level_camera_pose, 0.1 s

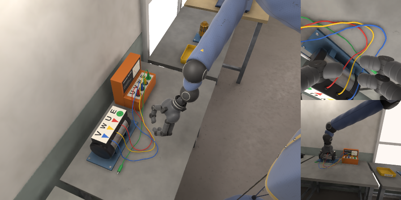R 4 955 647, -53 84 -3, 34 19 -92, 23, tips 0 -24 159, 15 22 160, -15 22 160. Camera 1099, -1 76 65, 100 2 0
R501739412447584497534519408023t500500500i500500500m500500500

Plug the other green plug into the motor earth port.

R495742403455589498557527422023m500501500
